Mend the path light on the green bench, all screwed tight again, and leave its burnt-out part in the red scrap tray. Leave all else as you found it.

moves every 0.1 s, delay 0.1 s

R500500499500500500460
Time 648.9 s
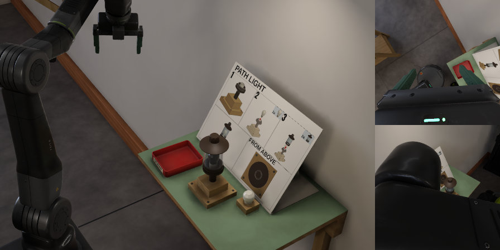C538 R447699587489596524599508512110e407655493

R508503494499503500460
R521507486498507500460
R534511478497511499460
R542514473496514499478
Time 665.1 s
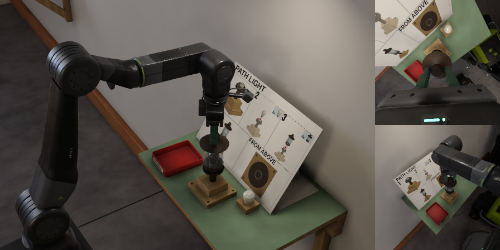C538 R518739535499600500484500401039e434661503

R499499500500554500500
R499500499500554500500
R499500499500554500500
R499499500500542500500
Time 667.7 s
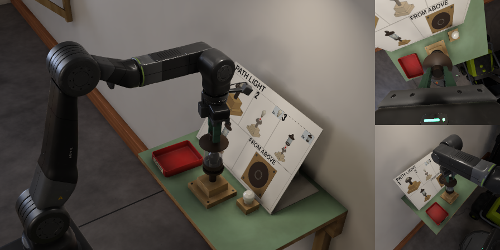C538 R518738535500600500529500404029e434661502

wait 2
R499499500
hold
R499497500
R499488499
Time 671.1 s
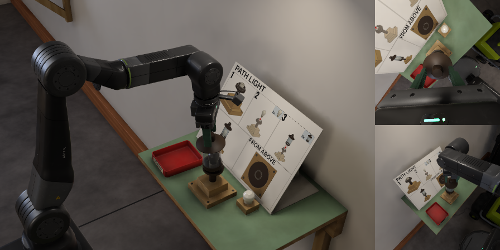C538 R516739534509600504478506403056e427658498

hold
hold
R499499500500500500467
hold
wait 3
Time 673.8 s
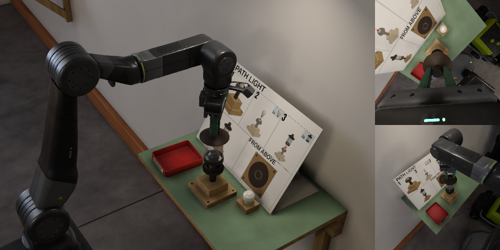C538 R519731535500600500477500403029e433661502

R501472481500525500500
R503485466500543500500
R504494458500550500500
R504499457500551500500
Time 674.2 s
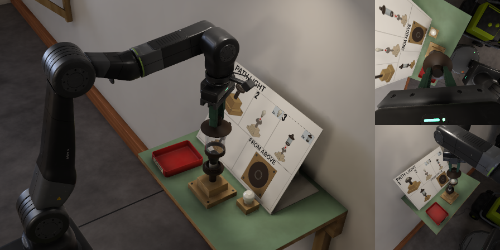C538 R520720527500600501443500418029e432660499

R503501458500552500500
R503504459499552500500
R503516465499552500500
R503529473500552500500
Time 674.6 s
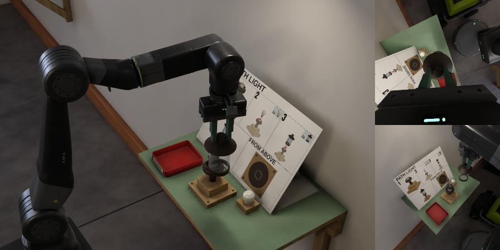C538 R522721508500600501401500483029e430659493

R501540485500552500500
R499548495500552500500
R499551500500551500500
R499550501500549500500
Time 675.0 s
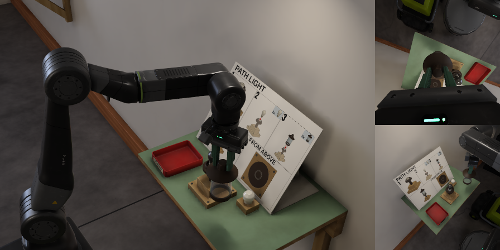C538 R523738501500600500419500559029e433659492

R499545501500541500500
R498541500500529500500
R498533500500515500500
R499525500
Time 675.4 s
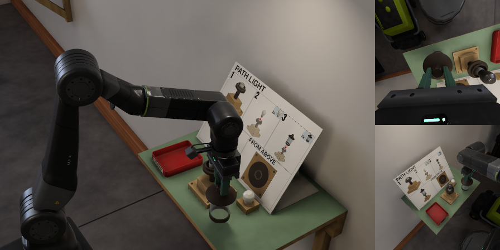C538 R523759501500600500468500595029e439661494

R499514500
R499507500
hold
hold
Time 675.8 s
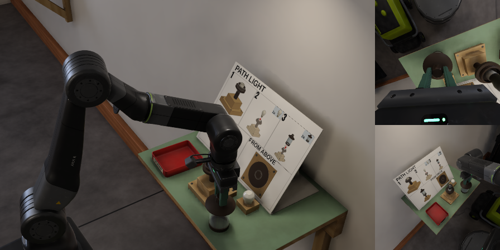C538 R523767501500600500472500596029e442663495

R499499500
hold
hold
hold
R499499500500500500527
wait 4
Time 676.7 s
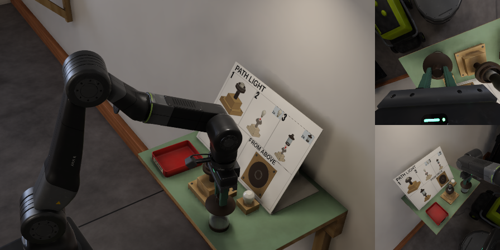C538 R523767501500600500472500596029e442663495

hold
R499496500500504500500
R499486500501512500500
R498477500501522500500
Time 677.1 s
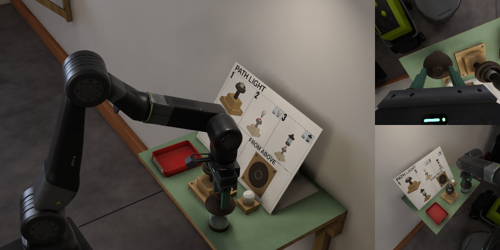C538 R523766501500600500474500597056e442663495

R498473500500535500500
R499472503500546500500
R498471510500551500500
R497474518500552500500
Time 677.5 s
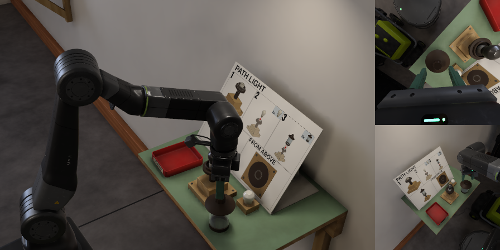C538 R523757501500600500515500599056e437661494

R496482526500552500500
R495490532500553500500
R495496535501553501500
R495499535501553500500
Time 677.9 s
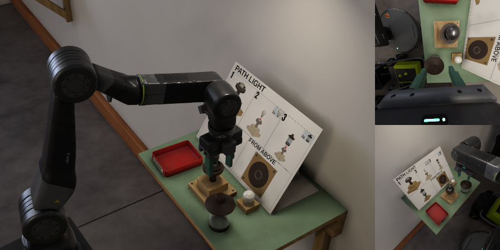C538 R521747512500600500587500550056e434660496

R495500535500553500500
R495501535500552500500
R495504532501551500500
R496511525501544500500
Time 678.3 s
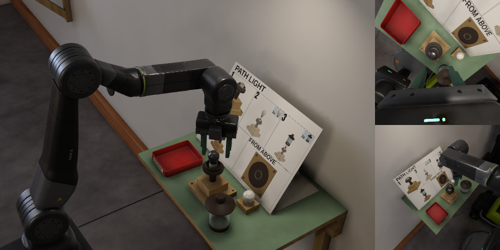C538 R519747528500600500596500472056e435661501

R497521513501528500500
R499526504500514500500
R499522500
R499514500
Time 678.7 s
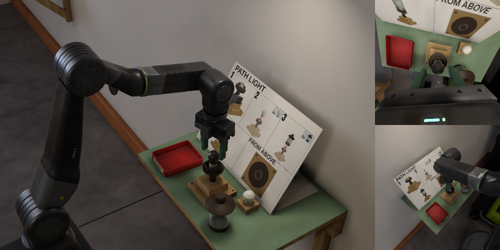C538 R518755535499600500573500432056e438663505

R499506499
R499501499
hold
hold
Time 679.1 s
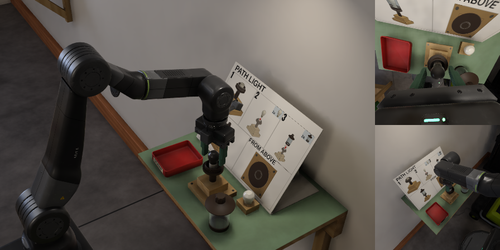C538 R518759535500600500573500431056e439663506

R499499500500500500470
hold
hold
hold
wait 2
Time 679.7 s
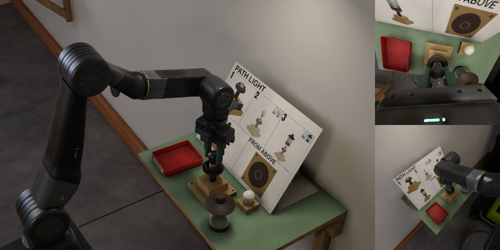C538 R519759535500600500573500431033e439663506

R498499500501492500500
R498499500501471500492
R498499500500453499500
R498499500500446500500
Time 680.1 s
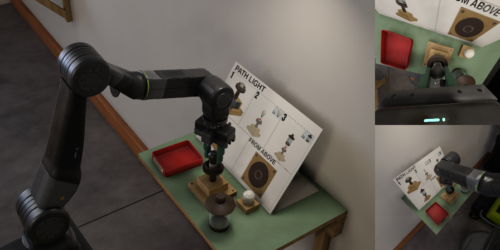C538 R519759535500600500585500447033e439663505

R498499500500445500500
R498499500500446499500
R498499500500446499500
R498499500500446499500
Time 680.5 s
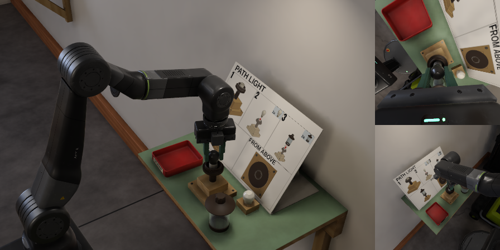C538 R519759535500600500597500525033e439663505

R498499500500446499500
R498499500500446500500
R498499500500446500500
R498499500500446500500
